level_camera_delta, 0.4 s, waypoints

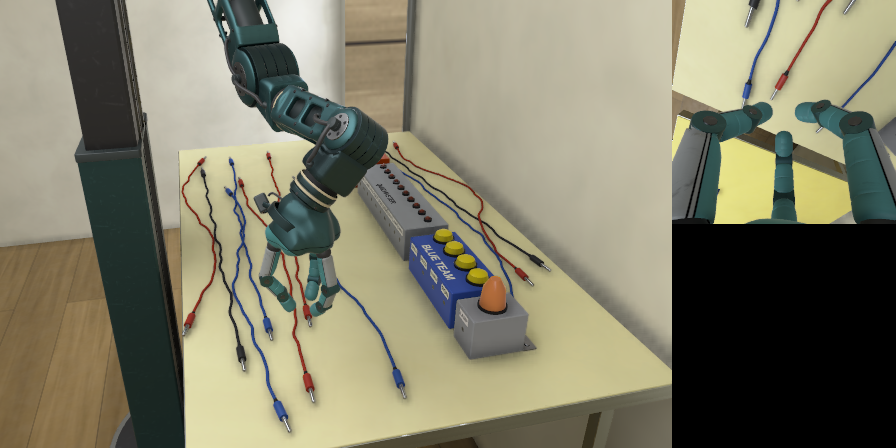R -47 485 728, 0 100 0, 98 0 22, 27, tips 0 -22 153, 19 11 152, -19 11 152. Base. Camera 1417, 0 45 89, 100 1 0

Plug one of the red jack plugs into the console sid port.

R502603501500500500499t500500500i500500501m500500501 B500500500
